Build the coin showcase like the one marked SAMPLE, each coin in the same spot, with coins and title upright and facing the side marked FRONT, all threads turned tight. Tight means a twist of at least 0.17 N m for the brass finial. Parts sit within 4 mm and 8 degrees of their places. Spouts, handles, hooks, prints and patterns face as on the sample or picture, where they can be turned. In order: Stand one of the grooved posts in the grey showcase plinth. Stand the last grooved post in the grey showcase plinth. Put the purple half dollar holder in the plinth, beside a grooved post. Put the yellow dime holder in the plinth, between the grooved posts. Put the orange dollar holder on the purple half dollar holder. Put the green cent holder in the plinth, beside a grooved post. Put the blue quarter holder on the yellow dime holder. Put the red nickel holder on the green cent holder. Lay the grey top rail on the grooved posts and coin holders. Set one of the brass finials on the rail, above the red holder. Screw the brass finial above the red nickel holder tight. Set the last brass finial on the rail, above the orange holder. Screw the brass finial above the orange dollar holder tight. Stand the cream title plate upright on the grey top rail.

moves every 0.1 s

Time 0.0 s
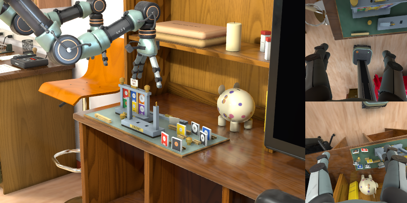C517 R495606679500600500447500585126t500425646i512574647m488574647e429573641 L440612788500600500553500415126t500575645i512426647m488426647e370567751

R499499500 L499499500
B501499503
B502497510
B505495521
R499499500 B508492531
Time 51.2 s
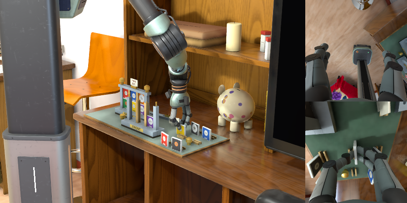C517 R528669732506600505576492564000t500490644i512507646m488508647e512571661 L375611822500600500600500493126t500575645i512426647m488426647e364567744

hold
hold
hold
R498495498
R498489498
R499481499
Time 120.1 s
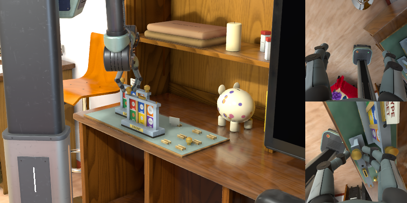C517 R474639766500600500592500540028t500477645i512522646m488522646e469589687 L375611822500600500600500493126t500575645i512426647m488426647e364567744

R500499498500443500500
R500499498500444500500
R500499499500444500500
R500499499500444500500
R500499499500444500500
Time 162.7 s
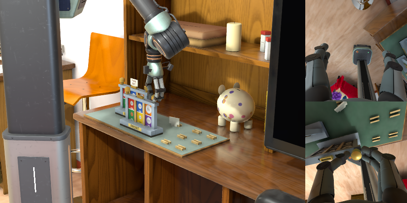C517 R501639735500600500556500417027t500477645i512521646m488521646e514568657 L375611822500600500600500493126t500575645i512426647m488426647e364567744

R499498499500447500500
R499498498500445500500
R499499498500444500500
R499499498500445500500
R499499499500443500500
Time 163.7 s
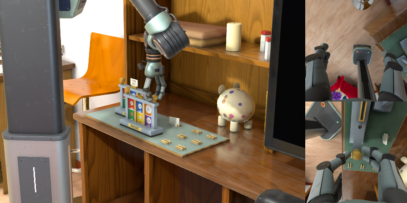C517 R501639735500600500555500584028t500477645i512522646m488522646e514568657 L375611822500600500600500493126t500575645i512426647m488426647e364567744

R500499499500444500500
R500499498500444500500
R499499499500444500500
R499499499500445500500
R499499500500445500500
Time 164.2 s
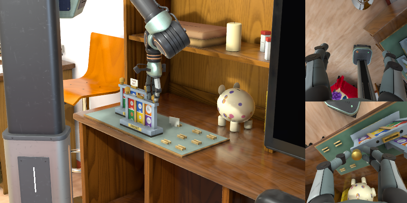C517 R501639735500600500460500592028t500477645i512522646m488522646e514568657 L375611822500600500600500493126t500575645i512426647m488426647e364567744

R500499499500444500500
R500499499500444500500
R499499499500445500500
R499499499500444500500
R499499499500444500500
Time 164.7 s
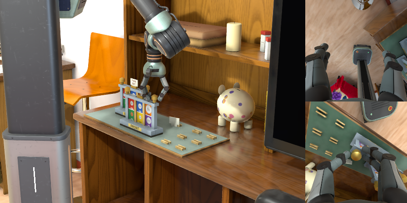C517 R501639735500600500402500517028t500477645i512522646m488522646e514568657 L375611822500600500600500493126t500575645i512426647m488426647e364567744

R499499500500444500500
R499499500500444500500
R499498499500445500500
R499498499500445500500
R499499499501443500500
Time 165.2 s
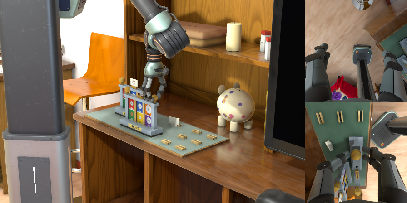C517 R501639735500600500432500427028t500477645i512522646m488522646e514568658 L375611822500600500600500493126t500575645i512426647m488426647e364567744

R499499499501445500500t500504500i500497500m500496500
R499499499500444500500i500496500m500495500
R499499499500448499500t500504500
Rt500501500i500501500m500499500
R498499499500500500500t500507498i500496499m500496499
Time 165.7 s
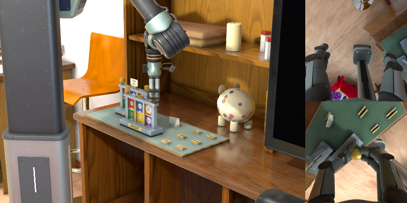C517 R501639735500600500499500400022t500480646i512519646m488518646e514568657 L375611822500600500600500493126t500575645i512426647m488426647e364567744

R498500499500529500500t500516493i500489496m500489496
R499500498500548500500t500525488i500482493m500482492
R499500497500557500500t500521489i500486494m500485493
R499500498500559500500t500521490i500485495m500485494
R499500498500560500500i500486495
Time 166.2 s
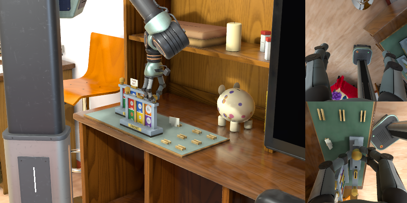C517 R501640735500600500423500436015t500483644i512515645m488515645e514568657 L375611822500600500600500493126t500575645i512426647m488426647e364567744

R499500498500560500500t500522490i500485494m500485494
R499500498500560500500
R499500498500559500500
R498500498501558500500
R498500498501559500500
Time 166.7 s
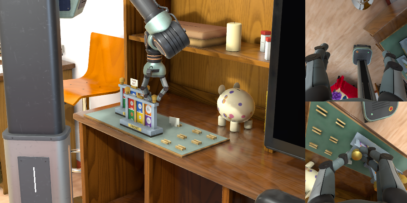C517 R501640735500600500406500535015t500483644i512515645m488515645e514568657 L375611822500600500600500493126t500575645i512426647m488426647e364567744

R498499498500559500500
R498499499500559500500
R498500499500560500500
R498499499500559500500t500521491i500486495
R498499499500559500500
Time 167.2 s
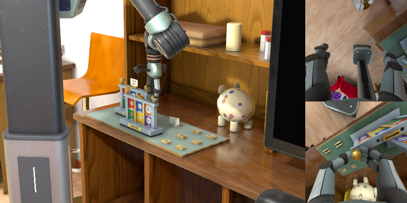C517 R501640735500600500483500599015t500483644i512516645m488515645e514568657 L375611822500600500600500493126t500575645i512426647m488426647e364567744

R498500500501558500500
R498500500501559500500t500520491m500486495
R499499500500558500500
R499500500500559500500t500518492i500487495m500487495
R499500500500559500500
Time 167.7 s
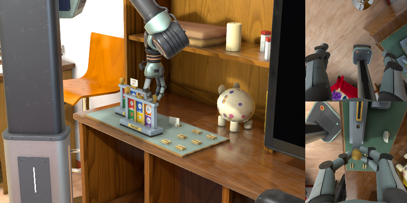C517 R501640735500600500576500565015t500483644i512516645m488515645e514568657 L375611822500600500600500493126t500575645i512426647m488426647e364567744

R499499500500559499500t500517493i500488496m500488496
R500500500500559500500
R500500500501558500500
R500500500501559500500t500516493i500489496
R500500500500559500500m500489496
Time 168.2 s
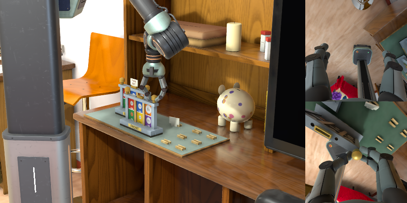C517 R501640735500600500594500467015t500483645i512516645m488515646e513568657 L375611822500600500600500493126t500575645i512426647m488426647e364567744

R500500500500559500500t500512495i500492497m500492497
R500500499500559500500t500504499i500497499m500497499
R500499499500554500500t500499500i500501500m500501500
R500500499500537500500t500498500i500502500m500502500
R500500499t500497500i500503500m500503500
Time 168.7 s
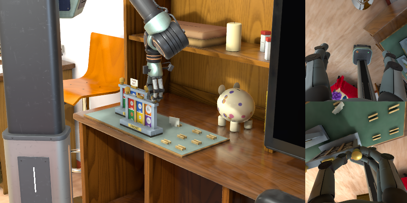C517 R501640735500600500539500408019t500481645i512517645m488517646e513568657 L375611822500600500600500493126t500575645i512426647m488426647e364567744

hold
R500499499500500500500i500502500m500502500
Rt500499500m500503500
R499499499500496500500t500499500i500502500
R499498498500478500500t500498501i500502501
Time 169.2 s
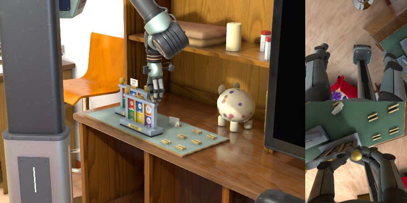C517 R501640735500600500540500408024t500479645i512520645m488520646e513568657 L375611822500600500600500493126t500575645i512426647m488426647e364567744

R498498498500458500500m500502501
R498498498500446500500t500499500
R498498499500444500500
R499498499500445500500
R499498499500444500500
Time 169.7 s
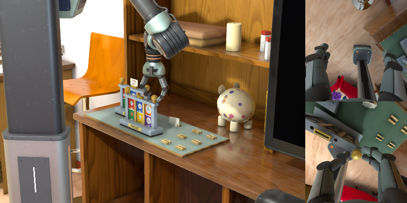C517 R501639735500600500598500480028t500477645i512522646m488522647e514568657 L375611822500600500600500493126t500575645i512426647m488426647e364567744

R499499498500444500500t500499500
R500499498500444500500
R500499498500444500500
R500499499500444500500
R499499499501444500500
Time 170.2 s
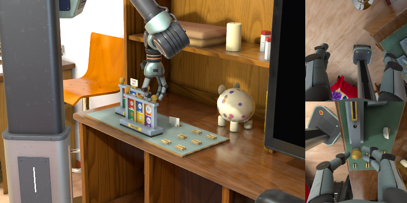C517 R501639735500600500570500572029t500477645i512522646m488522647e514568657 L375611822500600500600500493126t500575645i512426647m488426647e364567744

R499499499501445500500
R499499499500444500500
R500499499500444500500
R500499499500444500500
R500499499500444499500
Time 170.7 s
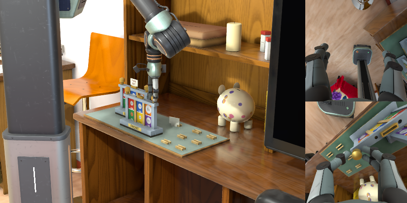C517 R501639734500600500479500598029t500476645i512522646m488522647e514567657 L375611822500600500600500493126t500575645i512426647m488426647e364567744

R499499499500444499500
R499499500500444500500
R499499499500445500500
R500499500500443500500
R500499499500443500500
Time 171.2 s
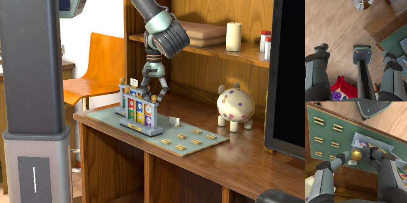C517 R501639735500600500407500536029t500476645i512522646m488522647e514568657 L375611822500600500600500493126t500575645i512426647m488426647e364567744

R499499500500444500500
R499499499500444500500
R499498499500444500500
R499498499500444499500
R499499499500444499500
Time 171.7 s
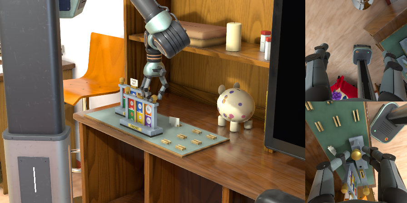C517 R501639735500600500418500442029t500476645i512522646m488522647e514568657 L375611822500600500600500493126t500575645i512426647m488426647e364567744

R499499500500445500500
R499499499500444500500t500504500i500496500m500495500
R499499499500445500500
R498499499500448500500t500505500i500495500m500495500
R499499499500472500500t500502499i500498499m500498499
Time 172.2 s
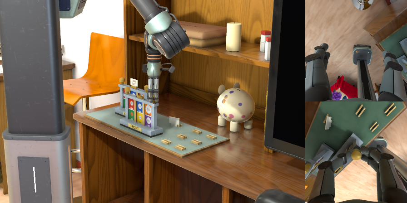C517 R501639735500600500498500400021t500480645i512517646m488517647e514568657 L375611822500600500600500493126t500575645i512426647m488426647e364567744

R499499499500500500500t500511496i500492497m500492497
R499500498500529500500t500519492i500487495m500486494
R499500498500548500500t500521490i500485494m500484493
R499500498500557500500t500521490i500485494m500484493
R499500498500558500500t500521490m500484494
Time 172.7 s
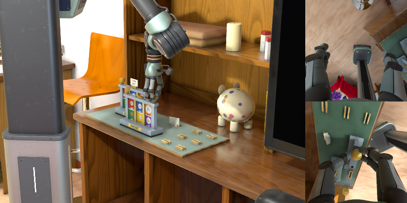C517 R501640735500600500437500422015t500483644i512515645m488515645e514568657 L375611822500600500600500493126t500575645i512426647m488426647e364567744

R499500498500559500500
R499500498500559500500t500521490i500485494
R499500498500559500500
R499500498500558500500
R498500498500560500500
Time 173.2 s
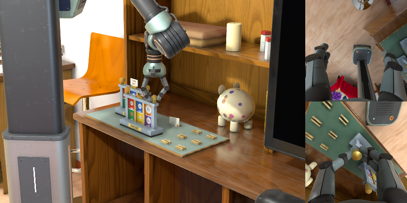C517 R501640735500600500401500515015t500483644i512515645m488515645e514568657 L375611822500600500600500493126t500575645i512426647m488426647e364567744

R498500498500559500500
R498500498500558500500
R498500498500559500500
R498500499500559500500
R499500499500558500500
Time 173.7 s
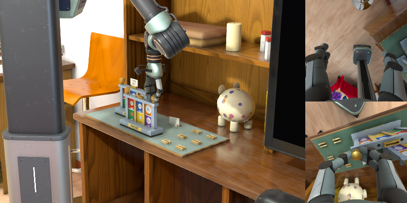C517 R501640735500600500463500593015t500483644i512515645m488515645e514568657 L375611822500600500600500493126t500575645i512426647m488426647e364567744

R499500499500558500500
R499500499500559500500t500520491i500486495
R499500499500559500500
R499500499500559500500
R499500499500558500500
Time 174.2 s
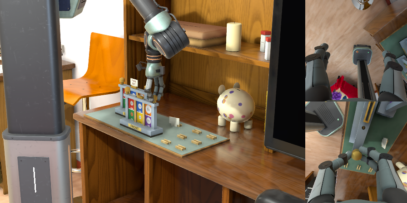C517 R501640735500600500561500579015t500483644i512515645m488515645e514568657 L375611822500600500600500493126t500575645i512426647m488426647e364567744

R499500499500560500500
R499500499500559499500
R499499499500559500500
R499499499500559500500
R500500499500559500500
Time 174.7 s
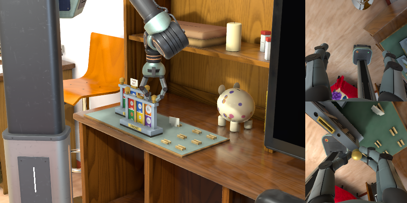C517 R501640735500600500599500487015t500483644i512515645m488515646e513568657 L375611822500600500600500493126t500575645i512426647m488426647e364567744

R500500499500559500500t500519492m500485495
R500499499500559500500t500514494i500489496m500489496
R500499499500559500500t500505498i500496499m500496499
R499500498500555500500t500499500i500501500m500501500
R499500498500536500500t500498500i500502500m500502500
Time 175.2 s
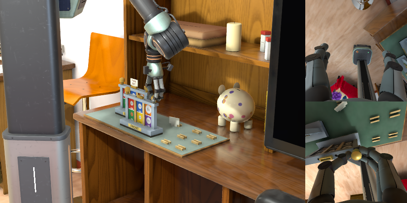C517 R501640735500600500550500413017t500481645i512515645m488515646e513568657 L375611822500600500600500493126t500575645i512426647m488426647e364567744

Rt500498500i500503500m500503500
hold
R499499499i500502500
R499499499501497500500
R499498499501478500500
R499498499500458500500
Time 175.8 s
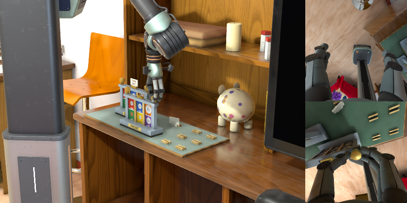C517 R501640735500600500549500413023t500479645i512518645m488518646e514568657 L375611822500600500600500493126t500575645i512426647m488426647e364567744

R499498500500447499500
R499498499500445499500
R499498499500445500500i500502500m500502500
R499499498500444500500t500499501i500503501m500503501
R499499499500443500500
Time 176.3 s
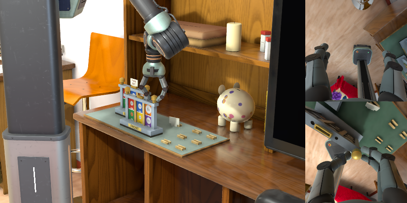C517 R501639735500600500600500490024t500479645i512520646m488520646e513568657 L375611822500600500600500493126t500575645i512426647m488426647e364567744

R499499499500444500500t500498501i500502501
R499499499500444500500m500501500
R499499498500444500500m500501500
R500499498500444500500i500501500
R500499499500444500500
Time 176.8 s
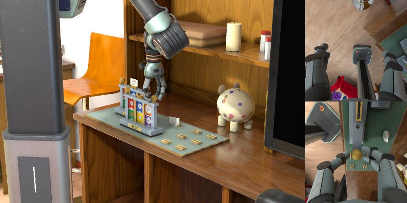C517 R501639734500600500562500578027t500477646i512521646m488522647e514568657 L375611822500600500600500493126t500575645i512426647m488426647e364567744

R500499499500445500500
R499499499500445500500
R499499499500444500500
R499499499500443500500
R500499500500444500500
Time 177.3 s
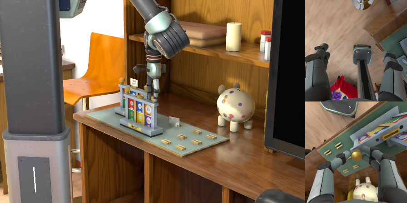C517 R501640734500600500469500595028t500477646i512522646m488522647e514568657 L375611822500600500600500493126t500575645i512426647m488426647e364567744

R500499500500444499500
R500499499500443499500
R499498499500444500500
R499498499500444500500
R499499500500444500500
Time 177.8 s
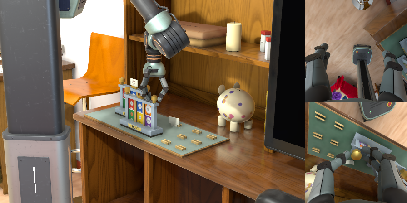C517 R501639735500600500404500526028t500477646i512522646m488522647e514568657 L375611822500600500600500493126t500575645i512426647m488426647e364567744

R499499499500445500500
R499499499500445500500
R499499499500443500500
R499499500500444500500
R499499500500445500500
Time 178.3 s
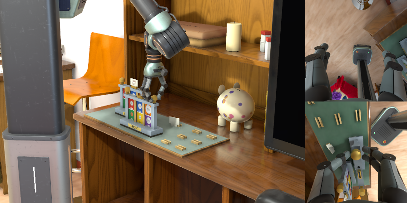C517 R501639735500600500425500434028t500477646i512522646m488522647e514568657 L375611822500600500600500493126t500575645i512426647m488426647e364567744

R499499499500444500500t500505500i500496500m500495500
R499499499500444500500i500495500
R499499499500448500500t500505500m500495500
Rt500503499i500499500m500498499
R499499498500500500500t500509496i500495498m500494497
